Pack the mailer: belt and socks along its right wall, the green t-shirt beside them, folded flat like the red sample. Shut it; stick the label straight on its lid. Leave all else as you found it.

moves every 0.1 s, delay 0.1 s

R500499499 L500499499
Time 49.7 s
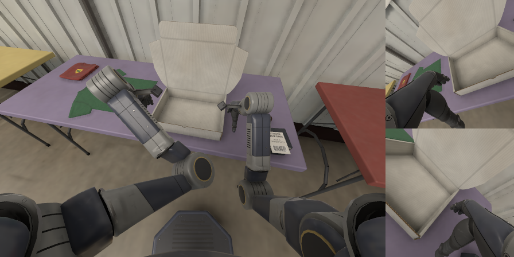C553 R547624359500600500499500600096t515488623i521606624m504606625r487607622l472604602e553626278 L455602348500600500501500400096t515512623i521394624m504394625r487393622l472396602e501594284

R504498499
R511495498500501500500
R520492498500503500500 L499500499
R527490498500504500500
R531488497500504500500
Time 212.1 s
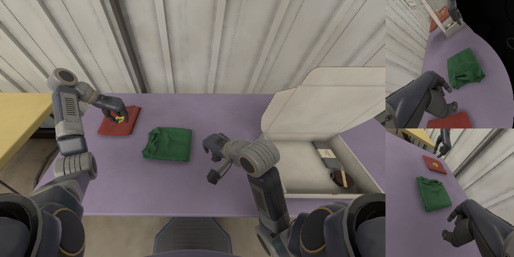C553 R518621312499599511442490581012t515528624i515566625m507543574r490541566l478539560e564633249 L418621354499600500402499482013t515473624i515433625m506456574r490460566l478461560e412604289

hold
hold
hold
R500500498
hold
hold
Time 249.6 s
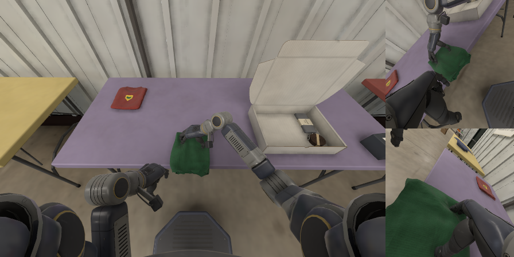C552 R500656345499600501403498524096t517491622i521603625m504606625r488607622l472604602e573621282 L470637287501599486458488410048t515496624i515411625m506456574r490460566l478461560e467623209

Ri500504499m500501501
Rt496502500
R500500499
Rm499500500
hold
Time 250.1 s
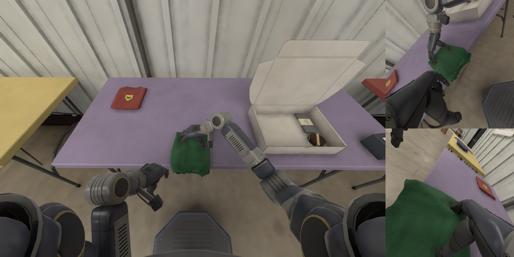C553 R500655345499600500403499524096t515491622i521607624m504607626r488607622l472604602e573621282 L470637287501599486458488410048t515496624i515411625m506456574r490460566l478461560e467624208

Ri500499500
Ri500498501
Rt500501501
hold
Rm500500499
hold
Rt501501500
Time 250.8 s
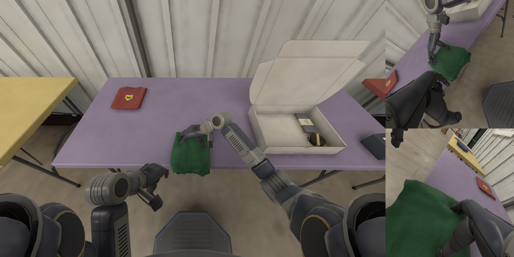C553 R500655345499600501403498524096t514491623i521606624m504606625r488607622l472604602e573621282 L470637287501599486458488410048t515496624i515411625m506456574r490460566l478461560e467623208

Ri501499500
hold
Rt501501500
Lt500502500i500498500
Rm500500501 Lt500510500i500490500
Rt501501500
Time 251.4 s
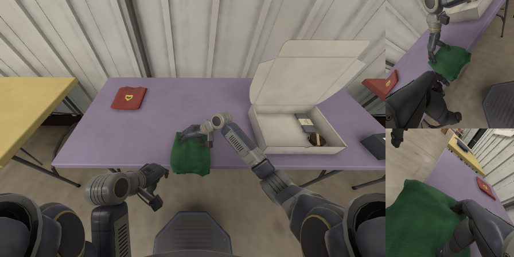C553 R500655345499600501403499524096t515491622i522606624m504607625r488607622l472604602e573621282 L470637287501599486458488410049t515497624i515409625m506456574r490460566l478461560e467623208

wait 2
Ri500499500
Ri499498500
Rt501501501i499497501
Ri499496502m500499500
Rt502501501i500494502
Rt502501500i500493502
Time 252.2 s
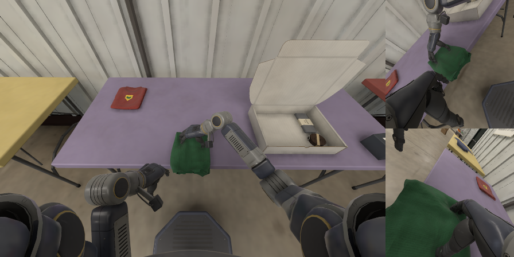C553 R500655345499600501403498524096t515491623i521603625m504606625r488607622l472604602e573621282 L470637287501599486458488410063t515506624i515401625m506456574r490460566l478461560e467623208

hold
hold
Rm500501500
hold
hold
hold
hold
Rt501501500m500502499
hold
hold
hold
Rt500501500
Rm500501500
hold
Rm499501501
hold
hold
hold
Rm500500499
hold
hold
hold
Rm500500501
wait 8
Rm500500499
hold
hold
hold
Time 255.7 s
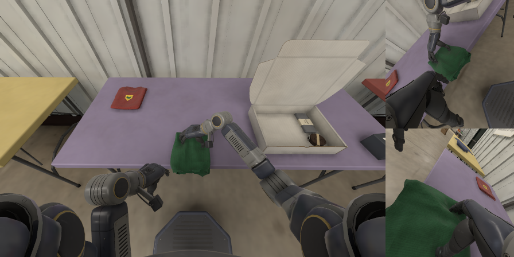C553 R500655345498600501403498524096t516491622i521599626m504606625r488607622l472604602e573621282 L470637287501599486458488410063t515506624i515401625m506456574r490460566l478461560e467623208

hold
L499500500
Rm500500501 L497500504502497500500
L495499509505494500500e498497494
L492499514508491500500e496496491
L489499517510489501500e500494489
L489500517511488501500e501491485
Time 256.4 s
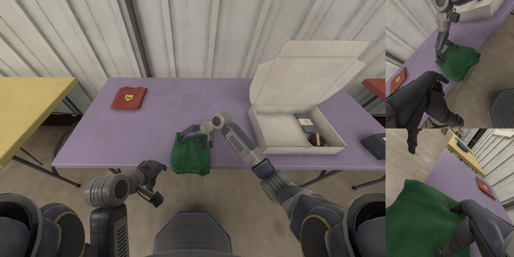C553 R500655345498600501403498524096t516491622i521600626m504606626r488607622l472604602e573621282 L467637293501600495468496405063t515506624i515401625m506456574r490460566l478461560e466622206

L491500516511488500500e498487480
L494501511512491498500e502479473
L497503505514495496500e506471466
L500505500515497494500e503465462
L502505497516498493500e492462463
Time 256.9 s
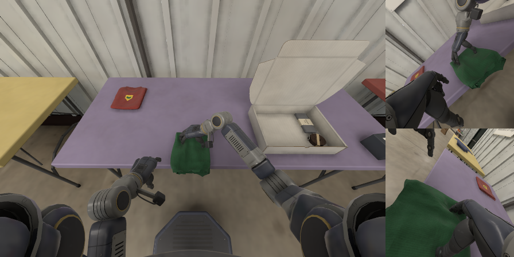C553 R500655345498600501403498524096t516491622i521599626m504606626r488607622l472604602e573621282 L464638300505598518484519403063t515506624i515401625m506456574r490460566l478461560e467613194

L502506496516499493500
Rm500500499 L502506496516499494500
L502506496516498494500
L502506496516498493500
L502507496515498493500
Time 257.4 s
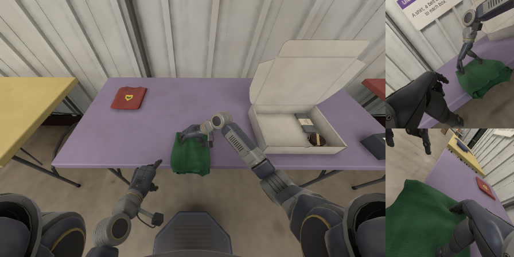C553 R500655345498600501403498524096t516491622i521599626m504606625r488607622l472604602e573621282 L466641299516587546490548413063t515506624i515401625m506456574r490460566l478461560e451596178

L502507496515498493500
L503508496516498493500
L505509496516498494500
Rm500501501 L507510497516500496500
L508512496517501498500
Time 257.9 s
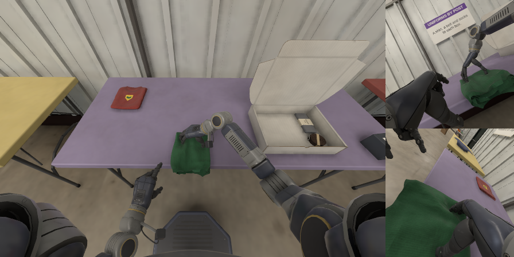C553 R500655345498600501403498524096t516491622i521599626m504606625r488607622l472604602e573621282 L468645298524568569500571430063t515506624i515401625m506456574r490460566l478461560e417595185

Rt501501500 L508513496517502499500
L509514497517502499500
Ri501498500 L510515497516502499500e501525524
L509516496516502499500
L509516496517502499500
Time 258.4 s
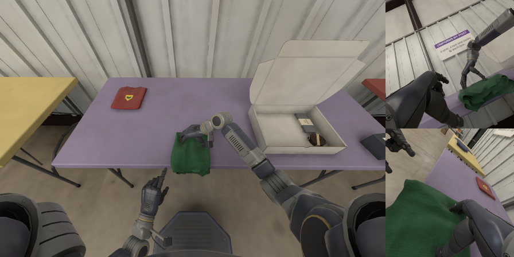C553 R500655345498600501403498524096t516491622i521599626m504606626r488607622l472604602e573621282 L473652297528542586500590456063t515506624i515401625m506456574r490460566l478461560e414607198

L509516497516502499500
Ri500497501 L509516497516503499500
Ri500496501 L508515497516503499500
L507512498513502499500
Ri499496501 L505509498509501500500
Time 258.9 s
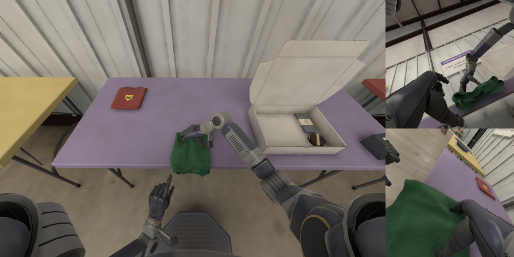C553 R500655345498600501403498524096t516491622i521599626m504606626r488607622l472604602e573621282 L478660295533513593500599486063t515506624i515401625m506456574r490460566l478461560e422621211

Ri499496501m500501499 L502505499
Ri499495501 L501501499501500500500
L500500499
Ri500496501
hold
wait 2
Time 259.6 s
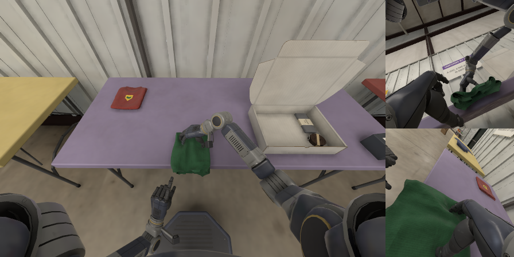C553 R500655345498600501403498524095t516491622i521597626m504607625r488607622l472604602e573621282 L479662295534508594500600491063t515506624i515401625m506456574r490460566l478461560e426625215

hold
Ri500498500
Rm499500501
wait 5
Ri501497501
hold
Ri501496501
hold
Rm500501499
Ri500497500
hold
hold
Ri500498501
Ri500497501
Rm501501500
hold
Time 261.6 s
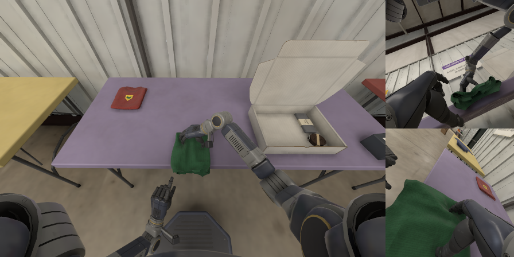C553 R500655345498600501403498524095t516491622i521596626m504607625r488607622l472604602e573621282 L479662295534508594500600491063t515506624i515401625m506456574r490460566l478461560e425625215

hold
Ri499497501
hold
Ri499498501m500500501
Ri500498500
Ri500499500
Ri500501499m500499500
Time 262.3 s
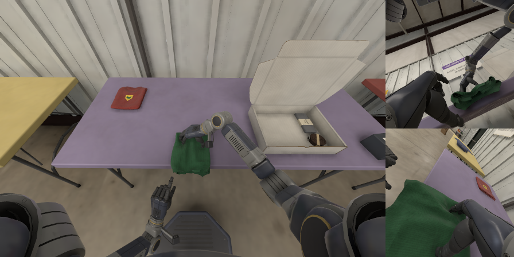C553 R500655345498600501403498524095t516491622i521596627m504607626r488607622l472604602e573621282 L479662295534508594500600491063t515506624i515401625m506456574r490460566l478461560e425625215

Ri500502500
hold
Ri500501500m499499500
Ri500501499
Ri500502499
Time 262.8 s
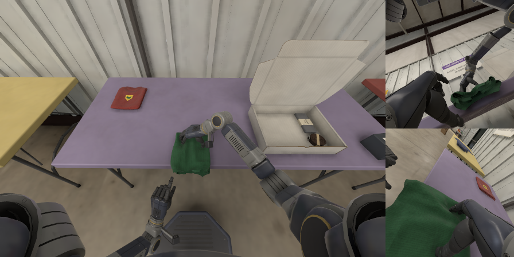C553 R500655345498600501403498524096t516492622i521598627m504607625r488607622l472604602e573621282 L479662295534508594500600491063t515506624i515401625m506456574r490460566l478461560e425625215

Ri500505498
Ri500507498m500499500
Ri501509497
Ri501509497
Ri501507497
Ri501507497
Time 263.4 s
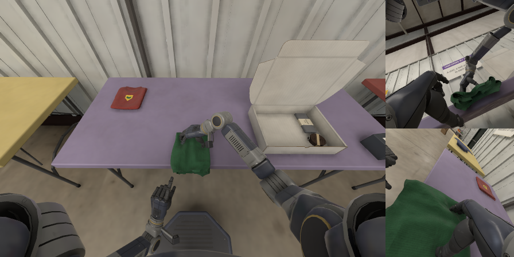C553 R500655345498600501403498524096t516492622i521603625m504606625r488607622l472604602e573621282 L479662295534508594500600491063t515506624i515401625m506456574r490460566l478461560e425625215

Ri500507497m501499500
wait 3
Rt500500501i501505498
hold
hold
Rt500501500i500502499
Ri500499501
hold
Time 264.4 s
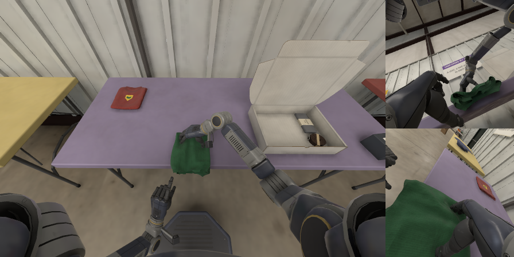C553 R500655345499600501403499524096t516491623i521608623m504606625r488607622l472604602e573621282 L479662295534508594500600491063t515506624i515401625m506456574r490460566l478461560e425625215

Ri500499500
hold
L500500501
L501500503
L502500504
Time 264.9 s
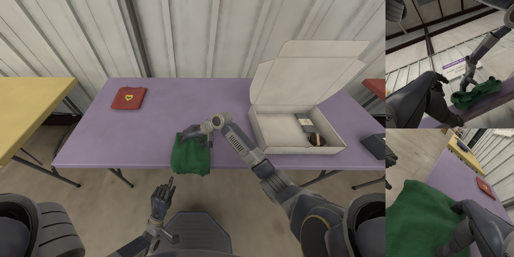C553 R500655345499600501403499524096t516491622i521606624m504606625r488607622l472604602e573621282 L479662296534508594500600491063t515506624i515401625m506456574r490460566l478461560e426625215

Rm500499501 L502499505
L502499505
L502500505
L502500505
Rm500499500 L501500505
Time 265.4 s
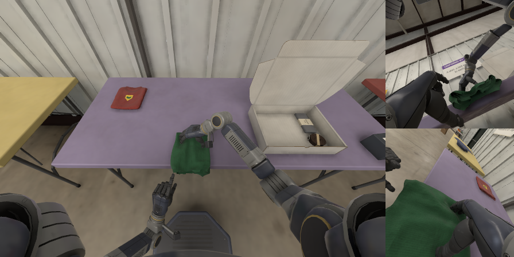C553 R500655345499600501403498524096t516491622i521606624m504606626r488607622l472604602e573621282 L480662299534508594500600491063t515506624i515401625m506456574r490460566l478461560e427626217

L501500505
L501500505
L502500505
L502500505
L502499504
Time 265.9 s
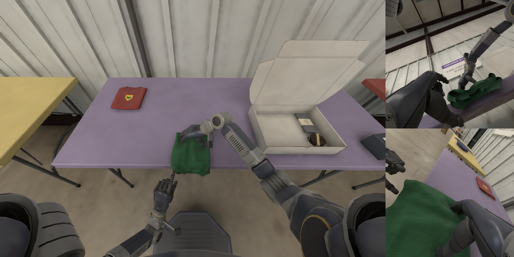C553 R500655345499600501403498524096t516491622i521606624m504606625r488607622l472604602e573621282 L480662302534508594500600492063t515506624i515401625m506456574r490460566l478461560e428627218

L501499504
L501500505
L502500505
L502500505
L502500505
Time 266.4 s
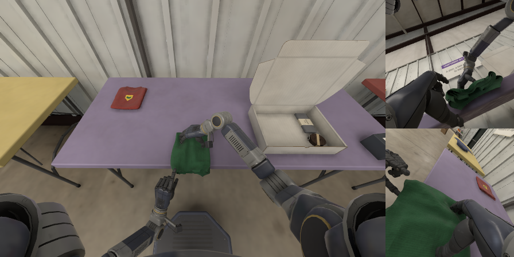C553 R500655345499600501403498524096t516491622i521606624m504606625r488607622l472604602e573621282 L481662305534508594500600491063t515506624i515401625m506456574r490460566l478461560e429627219

L502500505
L501500504
L501500504
L501500505
L501500505
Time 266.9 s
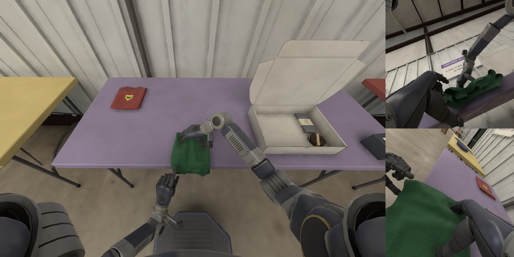C553 R500655345499600501403498524096t516491622i521606624m504606625r488607622l472604602e573621282 L482662308534508594500600491063t515506624i515401625m506456574r490460566l478461560e430628221

Rm500500499 L502499505
L502499505
L501500505
L501500504
L502500504
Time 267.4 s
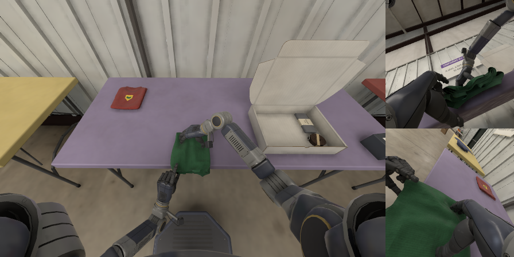C553 R500655345499600501403499524096t516491622i521606624m504607624r488607622l472604602e573621282 L482662311534508594500600491063t515506624i515401625m506456574r490460566l478461560e431629222

Rm500499501 L502500504
hold
Ri499499500
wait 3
Ri501500501 Lt500498500i500503500
L500499499t500494500i500506500
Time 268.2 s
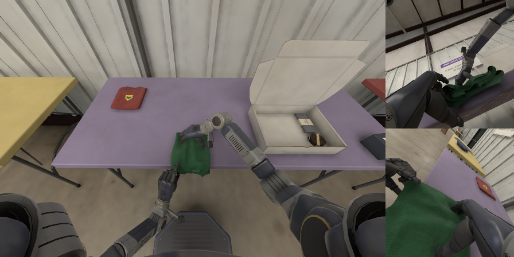C553 R500655345499600501403499524096t516491622i520606624m504606625r488607622l472604602e573621282 L483662312534508594500600491063t515506624i515401625m506456574r490460566l478461560e432630223

Li500506500
Rm500499501 Lt500495500i500506500
Lt500495500i500506500
Lt500494500i500506500
Li500506500
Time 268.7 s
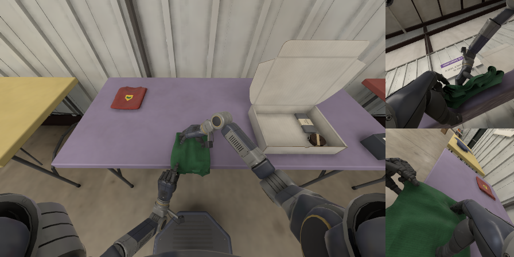C553 R500655345499600501403498524096t516491622i521606624m504606626r488607622l472604602e573621282 L483662312534508594500600491050t516498624i515411625m506456574r490460566l478461560e432630223

Lt500495500i500506500
Lt500495500i500506500
Ri499500500m501499500 Lt499495500i499506500
Lt499496500i499505500
Lt500496500i500505500
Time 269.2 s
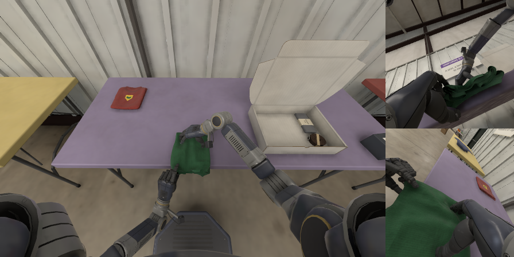C553 R500655345499600501403498524096t516491622i521606624m504606626r488607622l472604602e573621282 L483662312534508594500600491038t515490624i515420625m506456574r490460566l478461560e432630223

Lt500496500i500505500
Rm500499500 Lt500496500i500505500
Ri501500500 Lt500496500i500505500
Rm500499499 Lt500496500i500505500
Lt500496500i500505500
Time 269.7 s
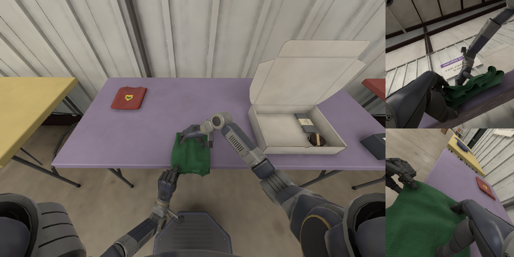C553 R500655345499600501403498524096t516491622i521606624m504606625r488607622l472604602e573621282 L483662312534508594500600491029t515485624i515427625m506456574r490460566l478461560e432630223

Lt500496500i500505500
Lt500496500i500505500
Rt501501500m500500501 Lt500495500i500505500
Lt500495500i500505500
Lt500495500i500505500
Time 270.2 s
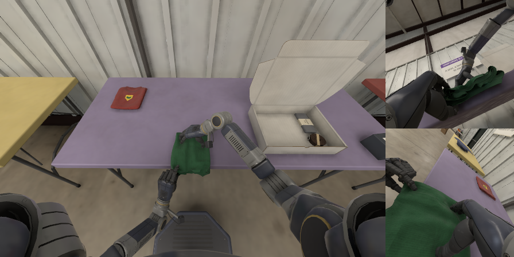C553 R500655345499600501403499524096t516491622i521606624m504607625r488607622l472604602e573621282 L483662312534508594500600491019t515479624i515433626m506456574r490460566l478461560e432630223

Lt500495500i500506500
Lt500495500i501506500
Lt500495500i501507500
Lt500495500i501508499
Lt500495500i501509499
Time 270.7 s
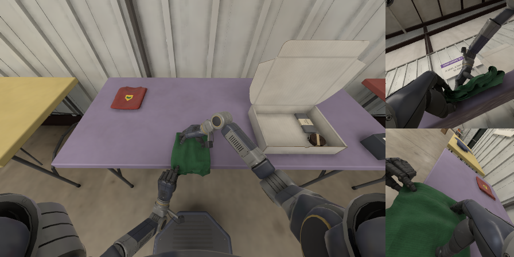C553 R500655345499600501403498524096t516492622i521606624m504607625r488607622l472604602e573621282 L483662312534508594500600492010t515472624i515438627m506456574r490460566l478461560e432630223

Ri499500500m500499500 Lt500495500i501506499
Lt500495500i501504499
Lt500495500
Lt500494500
Lt500494500
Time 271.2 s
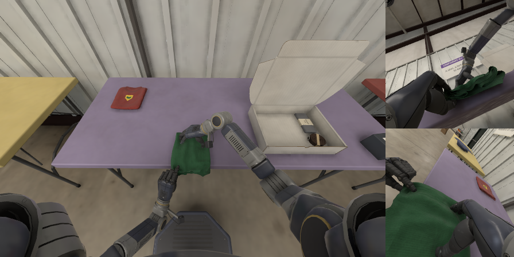C553 R500655345499600501403498524096t516492622i521606624m504606625r488607622l472604602e573621282 L483662312534508594500600492004t515466625i516439627m506456574r490460566l478461560e432630223

Lt500494500
Ri500499500 Lt500493499
Lt500492499
Ri501500500 Lt500492499
Ri501500500 L500500500
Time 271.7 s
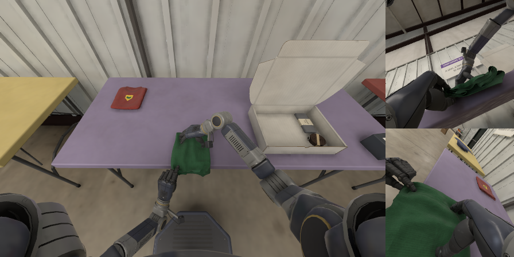C553 R500655345499600501403499524096t516492622i521605624m504606625r488607622l472604602e573621282 L483662312534508594500600492000t515460625i516437627m506456574r490460566l478461560e432630223

Lt500494499
Lt501488495i502518494m500500499r500500499l501500499
Lt504473487i506533486m500500497r500500497l501500497
Lt506461476i509545475
Ri500498500 Lt506461476i510546474m500500497r500500497
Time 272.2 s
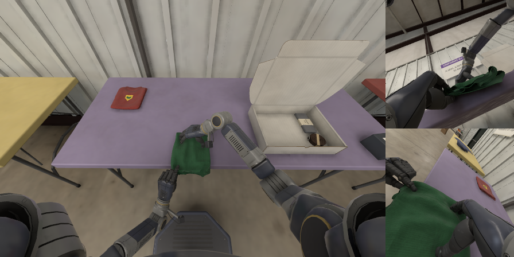C553 R500655345499600501403498524096t516492622i521606624m504606625r488607622l472604602e573621282 L483662312534508594500600492000t515455624i515437627m507456572r490460564l479461558e432630223

Ri500497501 Li510546473m500500497r500500497l501500498
Ri500496501 L500500499t506463477m500500497l501500498
Ri500496501 L500500499499500501500t506464477m500500497r500500497l500500498
Ri500495501m499499501 Lm500500497r500500497l500500498
Ri500496501 L500499499m500500497l500500498
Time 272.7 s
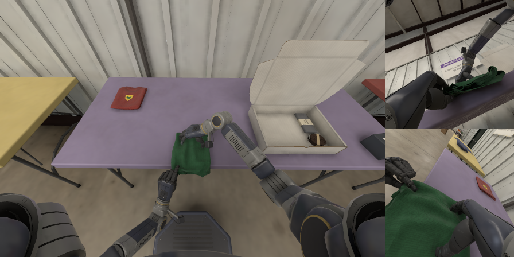C553 R500655345499600501403498524096t516492622i521602625m504606625r488607622l472604602e573621282 L483661312534508594500600491000t515453623i515436627m507456568r491460560l479461555e432629223

Ri500496501 Lm500500497r500499497l500499498
Ri499495501m500499500 Lm500500497l500499498
Ri499495501 L500499499m500500497
Ri500495502 Lm500499498r499499499l500499499
Ri500495501 L500499500l500499499
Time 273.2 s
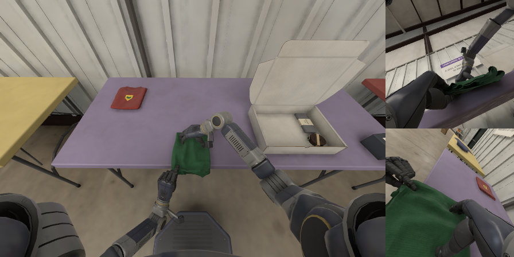C553 R500655345498600501403498524095t516492622i520598626m504606626r488607622l472604602e573621282 L483661312534509594500600491000t515453623i515436627m507456563r491459557l479460552e432629222

Ri500495501 L500498500r499498499
Ll500499499
Ri500498501m500501500
Rt500500501 L500498499
Lr500499500
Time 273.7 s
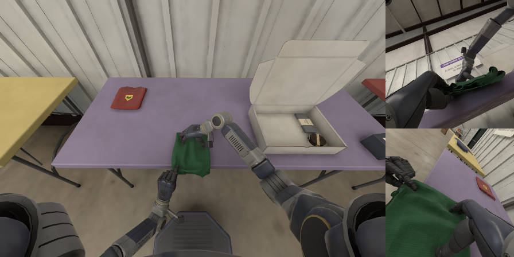C553 R500655345498600501403498524094t516492622i520596627m504605626r488607622l472604602e573621282 L483661312534509594499600491000t514452623i515436627m507455563r490458556l478458551e431629222

Rt500501500i500499500m500501499
Ri500500499
Rt500501500i501501499m500502499
Ri501502499
Rm500502500
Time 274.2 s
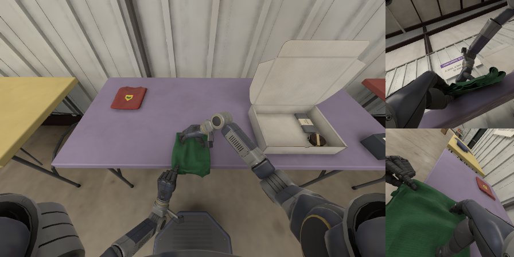C553 R500655345498600501403498524095t516491622i521597626m504606625r488607622l472604602e573621282 L483660312534509594500600491000t514452623i515436627m507455563r490457556l478458551e431629222

hold
Ri500499501
Rt501500500i500498501m500500501
Ri500497501
hold
hold
Ri500499500
hold
hold
Ri499499500m500500499
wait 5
Ri500498501m501499501
hold
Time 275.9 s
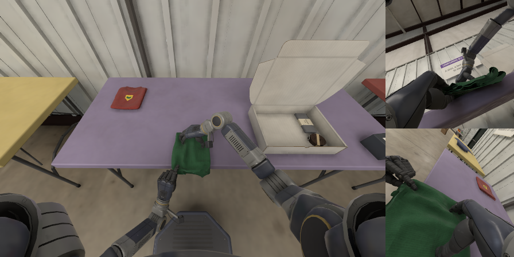C553 R500655345498600501403498524096t516491623i520598626m504607625r488607622l472604602e573621282 L483660312534509594500600491000t514452623i515436627m507455563r490457556l478458551e431629222

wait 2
Ri500499500
R501501499i500500499
R501500499i500501499
R502495499i500502499m499500500
R503489499i500501500
